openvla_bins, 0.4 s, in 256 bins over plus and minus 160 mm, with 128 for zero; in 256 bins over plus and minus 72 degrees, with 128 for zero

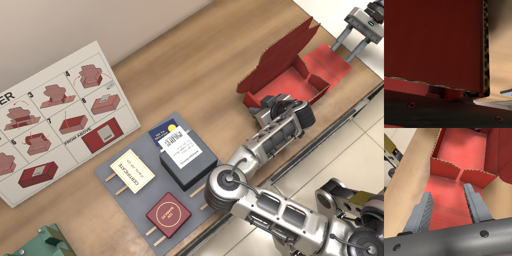R 447 -225 1136, -56 74 37, -82 -56 -13, 46. L 190 -57 1145, -39 -12 91, -77 58 -26, 9. Camera 1059, 1 -39 -92

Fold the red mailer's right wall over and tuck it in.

136 121 133 173 123 97 151 128 128 128 128 128 128 0
